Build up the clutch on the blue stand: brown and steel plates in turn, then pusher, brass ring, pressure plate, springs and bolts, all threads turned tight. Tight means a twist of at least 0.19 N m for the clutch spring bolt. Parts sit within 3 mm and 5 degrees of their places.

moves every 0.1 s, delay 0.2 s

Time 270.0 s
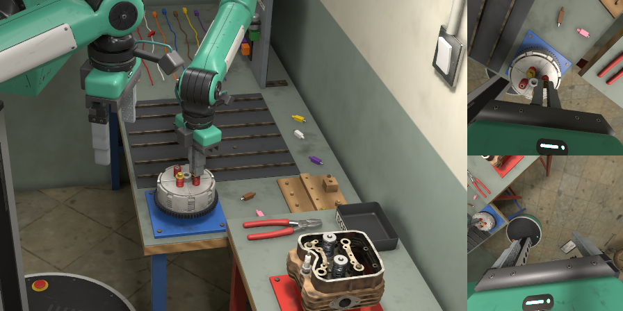C534 R466663493500600500480500402110e385634454 L493757605500600500560500420009e515675691

L499501500499555500500
L499501501499555500500e504483491
L499501501499554499500
L499501501499554499500
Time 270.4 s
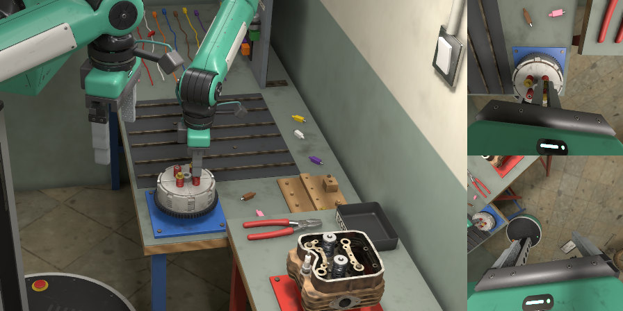C534 R466663493500600500480500402110e385634454 L494757605500600500495500400009e516669688

L499501501499555500500e503484491
L499501501499555500500
L499501501499555499500
L499501501499555499500e502484491
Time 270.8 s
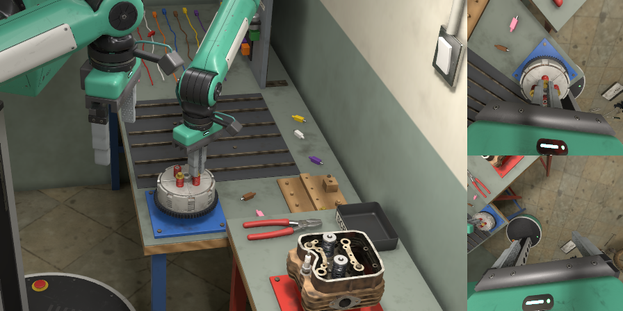C534 R466663493500600500480500402110e385634454 L494757605500600500425500434009e518662685

L499501501500555500500
L499501501500555500500
L499501501499555500500
L499501501499555499500e501485489
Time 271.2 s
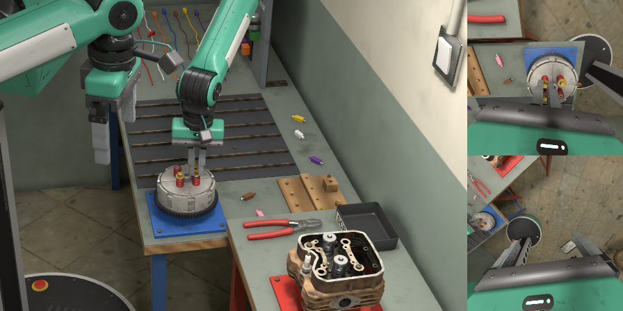C534 R466663493500600500480500402110e385634454 L493757604500600500400500508009e519655680

L500501501499555499500
L500501501500555500500
L500501501500554500500
L500501501499554499500e500495496
